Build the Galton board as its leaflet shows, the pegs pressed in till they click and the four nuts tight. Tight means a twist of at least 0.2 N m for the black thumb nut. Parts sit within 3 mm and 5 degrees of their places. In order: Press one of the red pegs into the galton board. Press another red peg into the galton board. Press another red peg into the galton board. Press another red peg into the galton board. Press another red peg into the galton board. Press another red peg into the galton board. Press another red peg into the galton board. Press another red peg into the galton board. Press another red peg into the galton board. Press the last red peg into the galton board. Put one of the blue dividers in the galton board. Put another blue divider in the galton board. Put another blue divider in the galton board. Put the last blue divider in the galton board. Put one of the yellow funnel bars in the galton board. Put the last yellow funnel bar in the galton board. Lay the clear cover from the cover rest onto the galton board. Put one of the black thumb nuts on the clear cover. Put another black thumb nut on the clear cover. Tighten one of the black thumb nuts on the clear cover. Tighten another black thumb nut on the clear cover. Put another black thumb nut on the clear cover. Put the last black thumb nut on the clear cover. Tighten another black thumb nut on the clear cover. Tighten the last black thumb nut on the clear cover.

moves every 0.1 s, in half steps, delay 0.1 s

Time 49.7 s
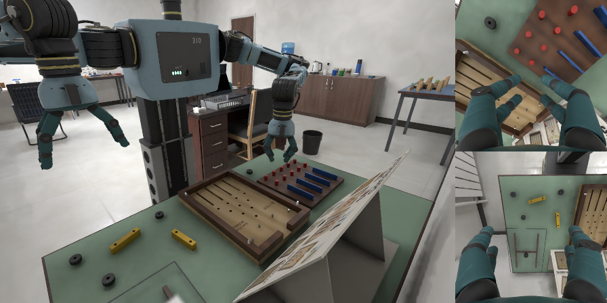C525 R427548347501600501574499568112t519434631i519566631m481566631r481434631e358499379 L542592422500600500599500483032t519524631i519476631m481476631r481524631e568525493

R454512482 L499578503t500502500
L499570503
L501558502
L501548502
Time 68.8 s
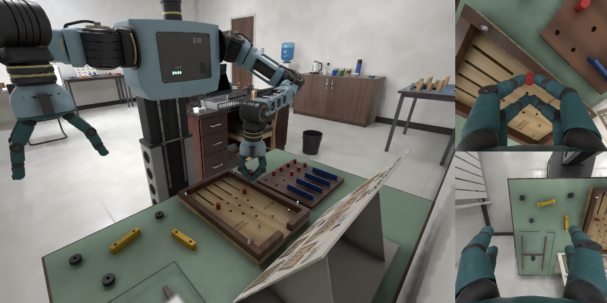C525 R422549344500600500574500568112t519434631i519566631m481566631r481434631e356498383 L515603410500600500599500486008t519510630i519486630m481493628r481504628e556539470

L440532446498502501500r500487492
L467538472i500521491m500513493r500487493
L487532490
L497518499
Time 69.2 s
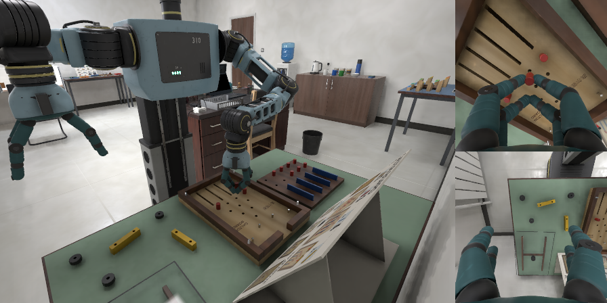C525 R422549344500600500574500568112t519434631i519566631m481566631r481434631e356498383 L505607401500600500599500485008t519510630i519485630m481493628r481504628e550542462

hold
hold
Lt500488495i500520491m500513494r500488493
hold
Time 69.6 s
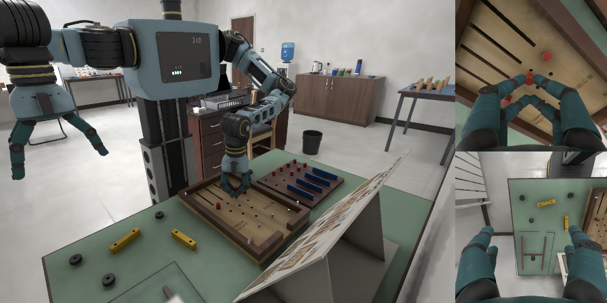C525 R422549344500600500574500568112t519434631i519566631m481566631r481434631e356498383 L505609401500600500599500485008t519510630i519485631m481493628r481504628e549542462

L501500504
L503504503499500503500
L503508503500500504500m500512494
L505512502501500508500t500489495i500519491r500489494
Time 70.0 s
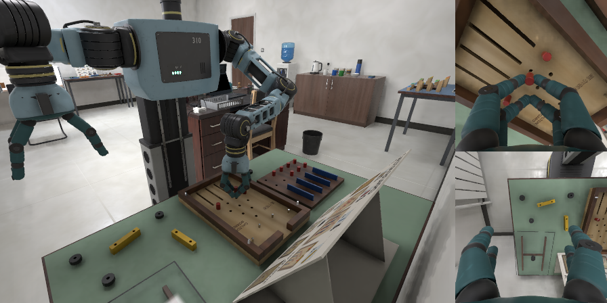C525 R422549344500600500574500568112t519434631i519566631m481566631r481434631e356498383 L505609401499600500599501485008t519510630i519486631m481493629r481504628e550542463

L505514502
L503516501m500511494
L501514502
L499514503
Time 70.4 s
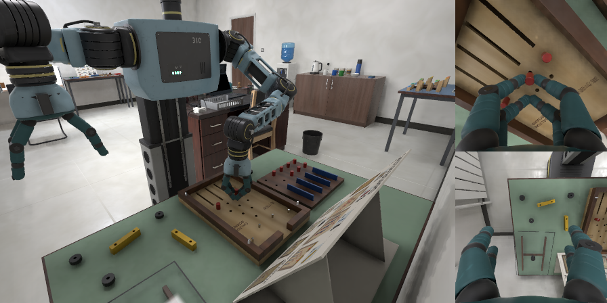C525 R422549344500600500574500568112t519434631i519566631m481566631r481434631e356498383 L506612401496600500599504485008t519510630i519486631m481493629r481504628e549543464

L501514502
L501516502
L501516502
L500518504t500488495i500520491m500512494r500488493
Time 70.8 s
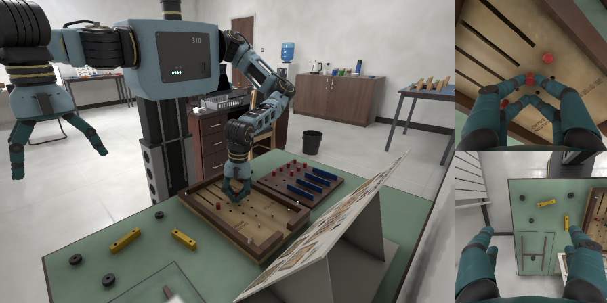C525 R422549344500600500574500568112t519434631i519566631m481566631r481434631e356498383 L506614401496600500599504485008t519510630i519486630m481493628r481504628e549544463

L500518504
Lt500487495i500521491m500514493r500487493
L501514504
hold
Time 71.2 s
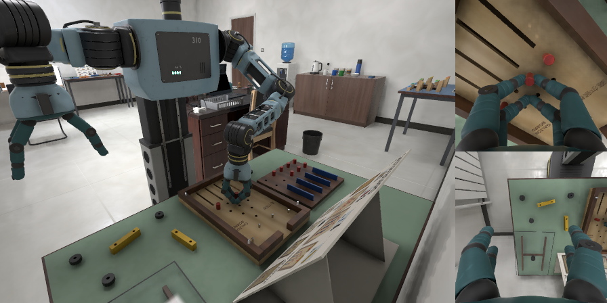C525 R422549344500600500574500568112t519434631i519566631m481566631r481434631e356498383 L506615401496600501599504485008t519510630i519486630m481493628r481504628e548544463

hold
L501506502t500491496i500515494m500509495r500491495
L501504502t500498499i500504499m500503499r500497499
L501502502t500501500i500499500m500499500r500501500
L499500503t500504500i500497500m500497500r500503500
L499496503t500506500i500495500m500495500r500507500
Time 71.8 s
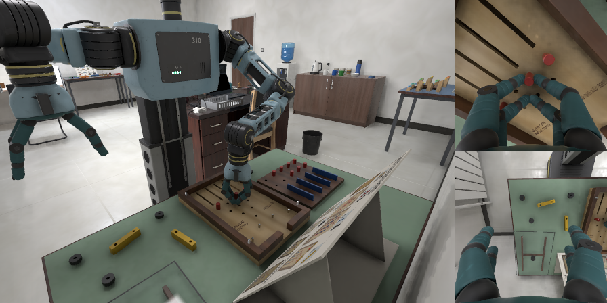C525 R422549344500600500574500568112t519434631i519566631m481566631r481434631e356498383 L506615401496600501599504485012t519511630i519483631m481491629r481505629e548544463

L500490504t500516500i500486500m500486501r500517501
L501472504t500513500i500488500m500486502r500518502
L505456507500498500500t500509501i500494501m500488502
L525446520500494500500r500508501
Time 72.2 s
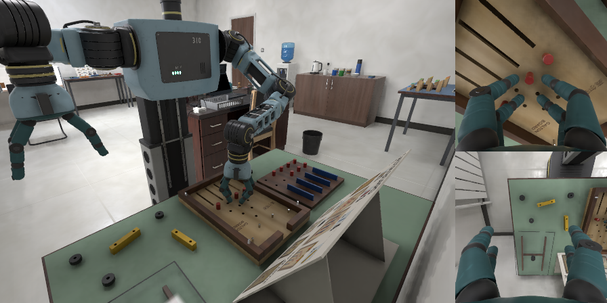C525 R422549344500600500574500568112t519434631i519566631m481566631r481434631e356498383 L506612401496600500599504485037t519525631i519472631m481478630r481522630e549543464

L553446537499490498500m500496501
L588460560499486498500i500502500e561466573
L615478579499482498500
L632490589501480497500
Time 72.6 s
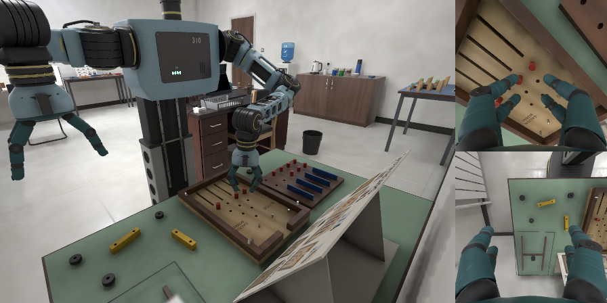C525 R422549344500600500574500568112t519434631i519566631m481566631r481434631e356498383 L517605408497600499600503492036t519526631i519474631m481474631r481525631e558539474

L639496595501480497500
L640498597501480497500
L640500597501480497500
L637500596501482497500
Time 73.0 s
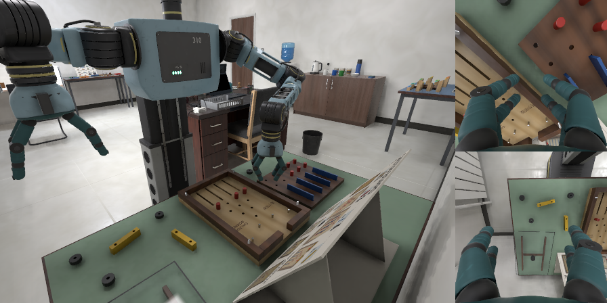C525 R422549344500600500574500568112t519434631i519566631m481566631r481434631e356498383 L539605423498600499600502503036t519526631i519474631m481474631r481525631e565532494

L631500592501482497500
L616504581501484497500
L595510566501486497500
L565520545501490497500
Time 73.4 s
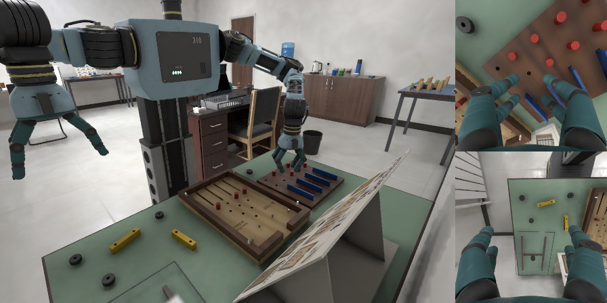C525 R422549345500600500574500568112t519434631i519566631m481566631r481434631e356498383 L558606436499600499599501512036t519526631i519474631m481474631r481525631e567526508

L536528526501494497500
L515524511
L504516505
L501506502
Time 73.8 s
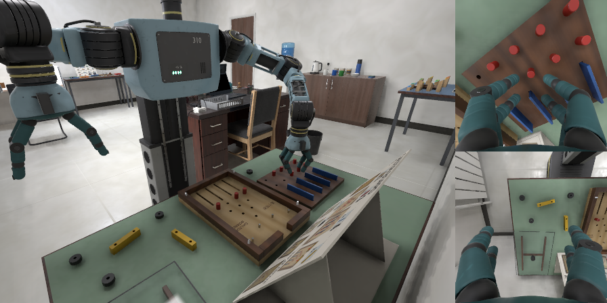C525 R422549344500600500574500568112t519434631i519566631m481566631r481434631e356498383 L563609439500600500599500515036t519526631i519474631m481474631r481525631e566526510

hold
hold
L498514501t500494500i500506500m500506500r500496501
L500528500
L500536500t500494500i500506500r500496501
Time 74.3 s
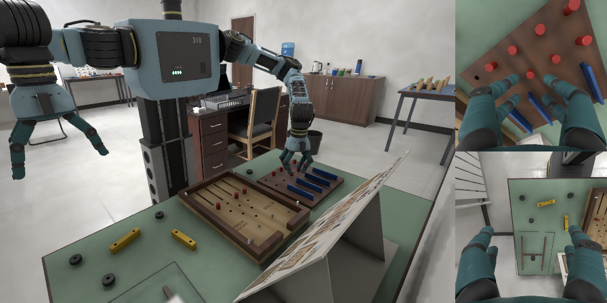C525 R422549345500600500574500568112t519434631i519566631m481566631r481434631e356498383 L563610439500600500599500515031t519523631i519476631m481476631r481524631e566526509

L500534500t500494500i500506500m500506500r500494500
L499524503t500494500i500506500m500506500r500494500
Lt500494500i500506500r500494500
Lt500494500i500506500m500506500r500494500
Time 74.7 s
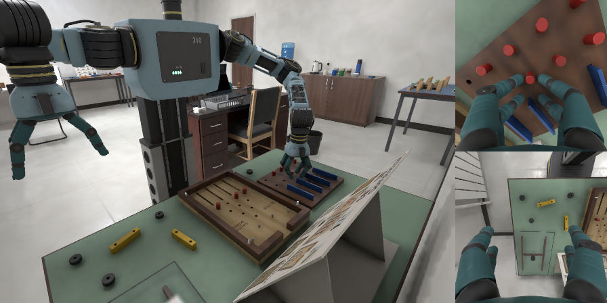C525 R422549344500600500574500568112t519434631i519566631m481566631r481434631e356498383 L563616439500600500599500515017t519516631i519483631m481483631r481518632e565528508

Lt500494500i500506500m500506500r500494500
Lt500499499i500501499m500503499r500496499
Lt500492496i500513494m500510495r500489495
Lt500486493i500522489m500518490r500481490
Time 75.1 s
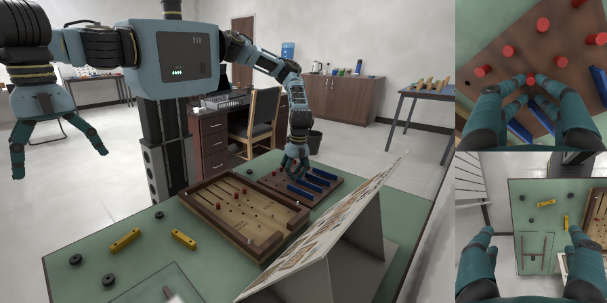C525 R422549345500600500574500568112t519434631i519566631m481566631r481434631e356498383 L563616439500600500599500515011t519513632i519486632m481489631r481512631e565528508

L498496501t500485493i500523488m500519490r500481489
L498480501t500485493i500524488r500484491
L497458499m500515492
L486434493500498500500t500484493i500525488m500516492e510474504
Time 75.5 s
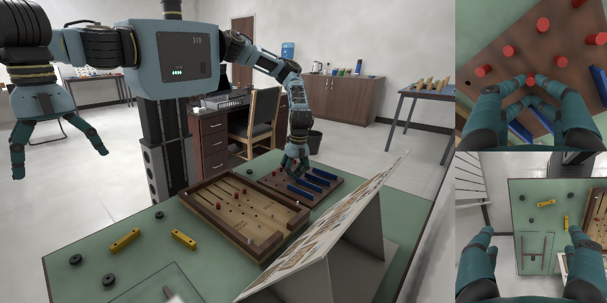C525 R422549344500600500574500568112t519434631i519566631m481566631r481434631e356498383 L563614439500600500599500515008t519511630i519487631m481494628r481505628e566527509

L468420480500496500500i500525487r500484491
L434434457500494500500
L400458432500494500500
L375480414500492500500
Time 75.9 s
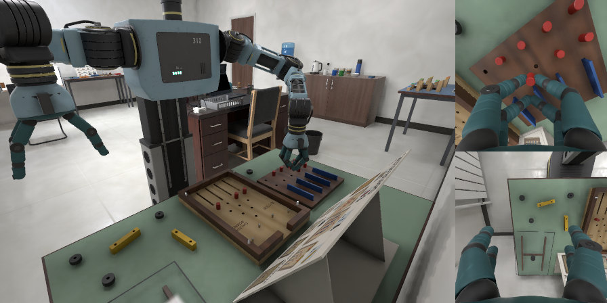C525 R422549345500600500574500568112t519434631i519566631m481566631r481434631e356498383 L557604435500600499599500517008t519511630i519487631m481495628r481505628e567526505

L365492405500492500500t499485493i500524488m500515492r500485492
L360496403500492500500
L358498403
L358498403498494501500
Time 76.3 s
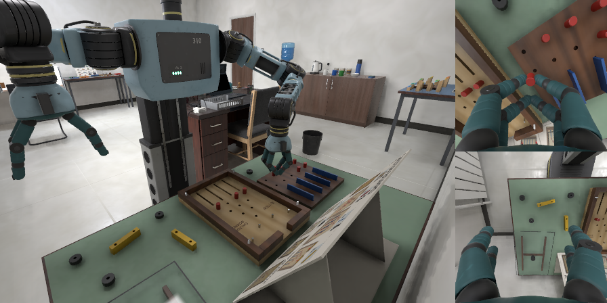C525 R422549344500600500574500568112t519434631i519566631m481566631r481434631e356498383 L536602420501600500598499521008t518511630i519487631m481495628r481506628e564535487

L357498406498494501500e439538367
L362498408498492501500e430530373
L369500414
L389508426498494501500t501486493i500523488m500514492r500486492
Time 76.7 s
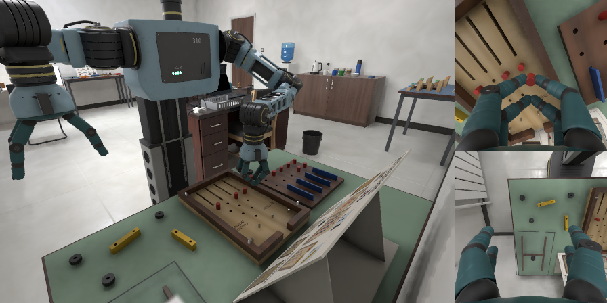C525 R422549344500600500574500568112t519434631i519566631m481566631r481434631e356498383 L514603404501600500597499524008t518511630i519487631m481495628r481506628e553540466

L412520440
L443532465498496501500
L472538483
L490530496t500485493i500525487m500515491r500484491
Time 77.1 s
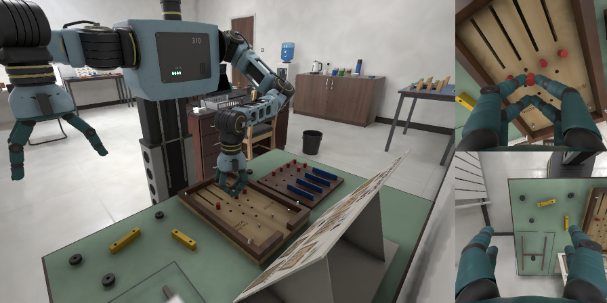C525 R422549344500600500574500568112t519434631i519566631m481566631r481434631e356498383 L500606395501600501596499527008t519511630i519487631m481495628r481506628e544543457

hold
Lm500516491
hold
hold
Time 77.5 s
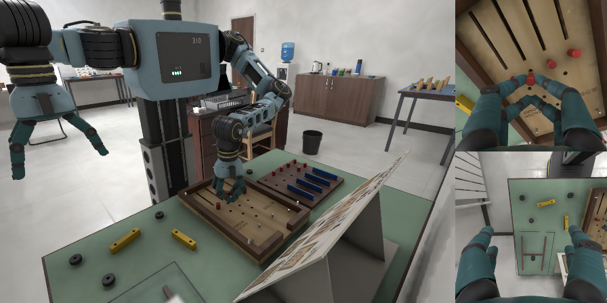C525 R422549344500600500574500568112t519434631i519566631m481566631r481434631e356498383 L500609394500600500596500527008t519511630i519487631m481495628r481506628e543544457

L501500502498500501500
L501504504497500503500
L501508504498500505500
L501512504497500508500
L501514504
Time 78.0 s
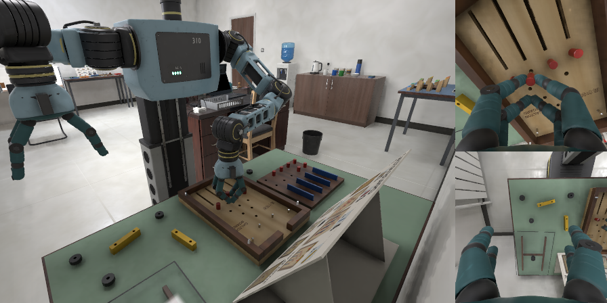C525 R422549344500600500574500568112t519434631i519566631m481566631r481434631e356498383 L500610394499600499596502527008t519511630i519487631m481495628r481506628e544545458

L501516504498500505500
L501516504
L501514502
L501514502
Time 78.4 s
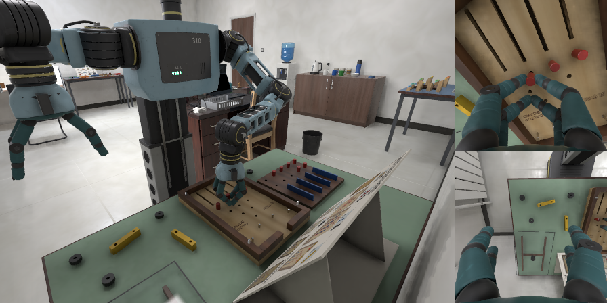C525 R422549344500600500574500568112t519434631i519566631m481566631r481434631e356498383 L500612394496600498596504527008t519511630i519487631m481495628r481506628e544546459

L501514502
L501516502
L501518502
L501520502
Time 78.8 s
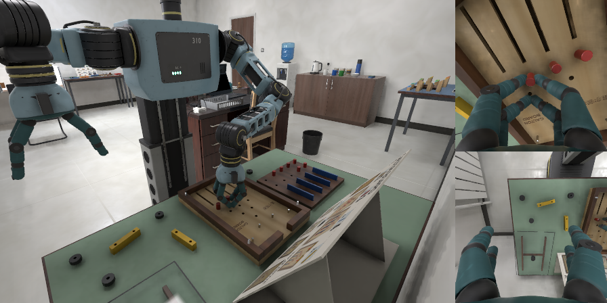C525 R422549345500600500574500568112t519434631i519566631m481566631r481434631e356498383 L500614394496600498596505527008t519511630i519487631m481495628r481506628e543546459

Li500526486r500483491
hold
Li500527485m500517490r500482490
hold
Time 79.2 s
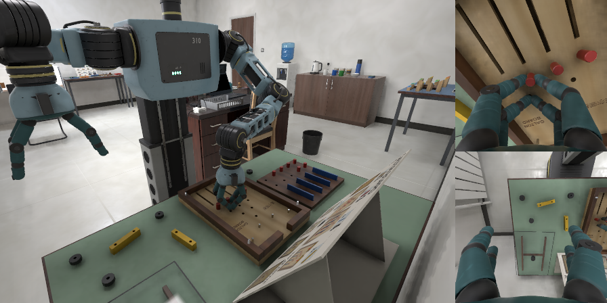C525 R422549345500600500574500568112t519434631i519566631m481566631r481434631e356498383 L500615394496600498596505527008t519511630i519488631m481495628r481506628e543546459

hold
L501506502t500492497i500514494m500509495r500491495
L501504502t500499500i500499500m500499500r500501500
L501502502t500502500i500498500m500498500r500502500
L501500502t500504500i500496500m500496500r500504500
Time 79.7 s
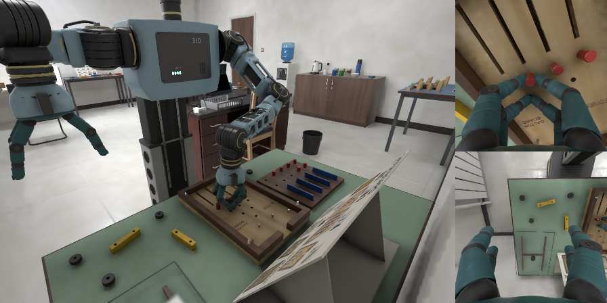C525 R422549344500600500574500568112t519434631i519566631m481566631r481434631e356498383 L500615394496600498596505527011t519512630i519485631m481493628r481507629e543546459

L499496503t500511500i500490500m500488501r500512501
L500488504t499516501i500487500m500484502r500515502
L500470506500504500500t499511501i500491500m500485502r500514502
L506454510500510500500t499505501m500490502r500510502
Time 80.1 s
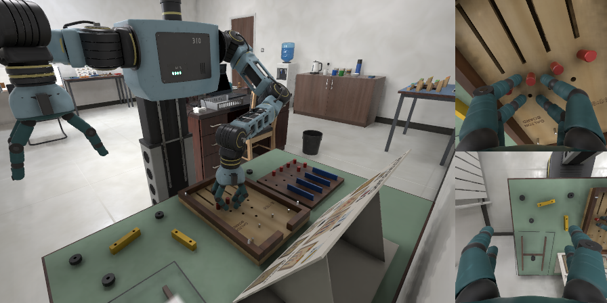C525 R422549344500600500574500568112t519434631i519566631m481566631r481434631e356498383 L500614394496600498596504527035t519526631i519475631m481480630r481520630e543546459

L525444531499526498500r500506501
L551446557501544497500t500499500m500497501
L581462590501560497500
L603478614501570497500
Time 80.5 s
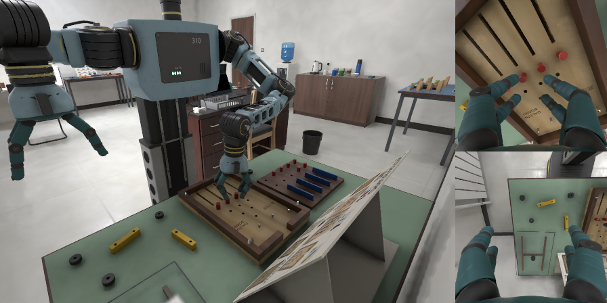C525 R422549344500600500574500568112t519434631i519566631m481566631r481434631e356498383 L506606401497600498600503508036t518526631i519474631m481475631r481525631e551542465

L614492631500576496500
L619498638502578495500e577436635
L617500638502578495500
L616500635503576497500
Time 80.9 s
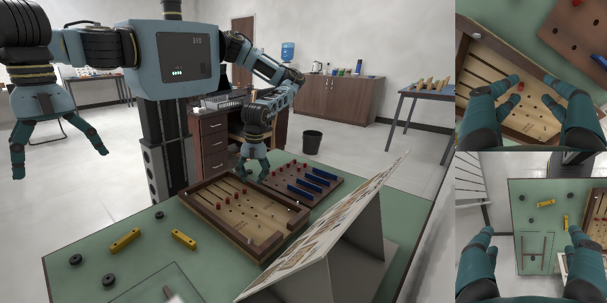C525 R422549345500600500574500568112t519434631i519566631m481566631r481434631e356498383 L525605421499600499594501467036t518526631i519474631m481475631r481526631e564533486

L602504621501568497500
L588508603501558497500
L560520571501542497500
L536530542501528497500
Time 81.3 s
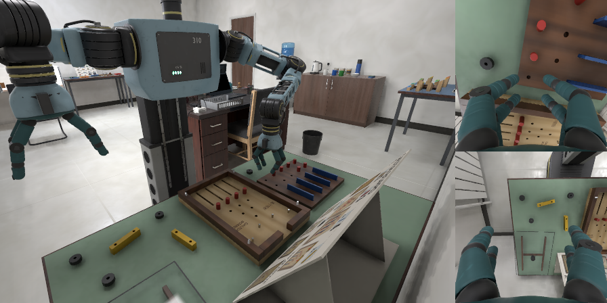C525 R422549345500600500574500568112t519434631i519566631m481566631r481434631e356498383 L539606438500600499578500437036t518526631i519474631m481475631r481526631e568524505

L514528520
hold
hold
hold
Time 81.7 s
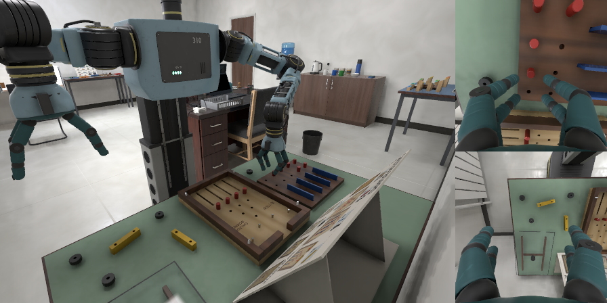C525 R422549344500600500574500568112t519434631i519566631m481566631r481434631e356498383 L541610441500600499574499433036t518526631i519474631m481475631r481526631e567525506

L501500502500500500500
hold
hold
L500514500t500495500i500505500m500505500r500495500
L498526501
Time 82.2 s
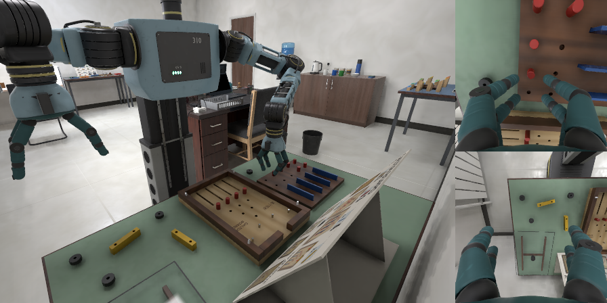C525 R422549344500600500574500568112t519434631i519566631m481566631r481434631e356498383 L541610441500600499574499433036t518526631i519474631m481475631r481526631e567525506

L498536501t500495500m500505500r500495500
L498534501t500495500i500504500m500505500r500495500
L498522501t500495500i500504500m500505500r500495500
L501512502t500495500i500504500m500505500r500495500
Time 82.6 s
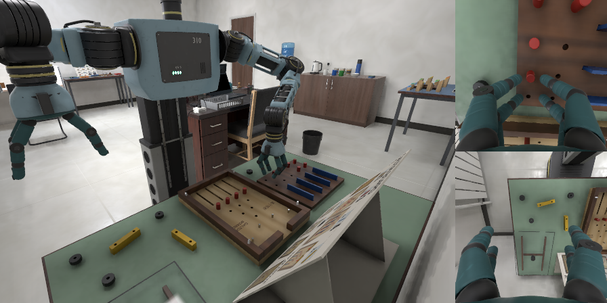C525 R422549344500600500574500568112t519434631i519566631m481566631r481434631e356498383 L541615440500600500574500433024t518519631i519479631m481480631r481520631e567527504

Lt500495500i500504500m500505500r500495500
Lt500495500i500504500m500505500r500495500
Lt500495500i500504500m500505500r500495500
Lt500496500i500504500m500505500r500495500
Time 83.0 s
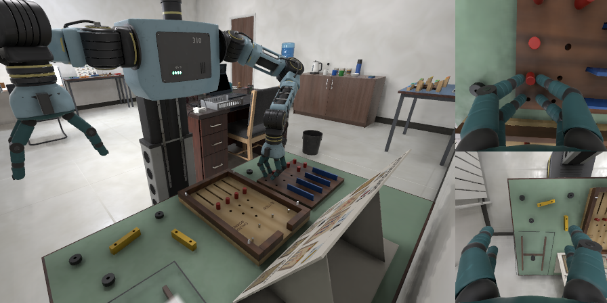C525 R422549344500600500574500568112t519434631i519566631m481566631r481434631e356498383 L541616440500600499574499433013t518513631i519484631m481486631r481514631e567527504

Lt500499500i500501500m500502500r500498500
L499496503t500493497i500511496m500510496r500490496
L499480503t500486493i500521490m500519490r500481490
L497458499t500485493i500523489m500520489r500480489
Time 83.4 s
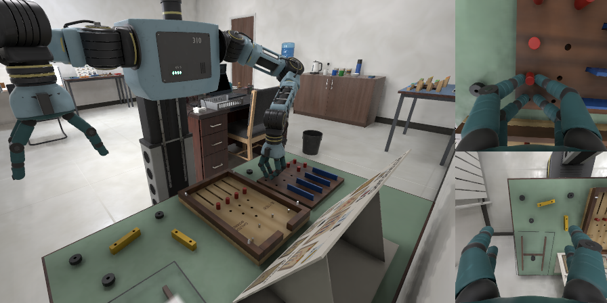C525 R422549344500600500574500568112t519434631i519566631m481566631r481434631e356498383 L541616440500600500574499433010t518511631i519485631m481492630r481508630e567527505

L490434487500502500500m500516492r500485492
L477420470t500487494i500521490m500514492
L453434437501504502500i500520491r500486493
L429458401m500514493
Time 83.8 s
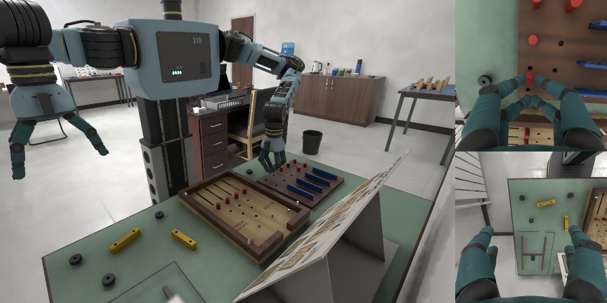C525 R422549345500600500574500568112t519434631i519566631m481566631r481434631e356498383 L539606438500600499573499432008t518510630i519486631m481495629r481506629e568525502

L410480376500504500500e485536353
L402492367500504500500
L402494367500504500500
L407498373498504501500t500488495m500513493r500487493
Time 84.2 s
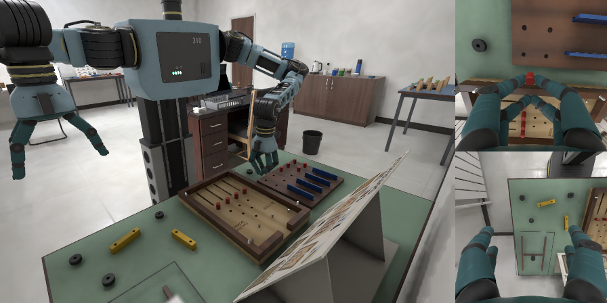C525 R422549344500600500574500568112t519434631i519566631m481566631r481434631e356498383 L526603419500600500572500430008t518510630i519486631m481495629r481506629e564531479

L419508392498504501500i500519491
L434520414
L458532448
L478538472
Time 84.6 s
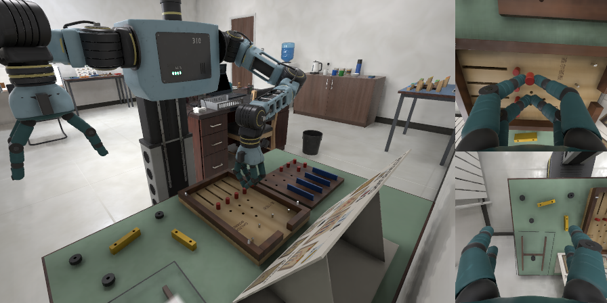C525 R422549344500600500574500568112t519434631i519566631m481566631r481434631e356498383 L514604401500600501571501429008t518510630i519486631m481495629r481506629e555535462

L493530492
hold
hold
hold
